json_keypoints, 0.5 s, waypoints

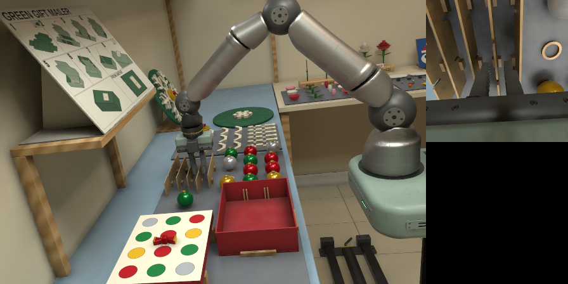R 592 -95 59, 0 1 -100, -100 1 0, 20. Base. Camera 384 972 551, 13 -93 -35, -99 -8 -14
{"arm": {"points": [591.3, -95.9, 179.3, 611.4, -95.4, 59.4, 571.8, -95.0, 59.3]}, "base": [0.0, 0.0, 0.000]}

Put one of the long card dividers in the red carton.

{"arm": {"points": [591.3, -95.1, 172.3, 611.5, -94.7, 52.4, 572.0, -94.3, 52.2]}}
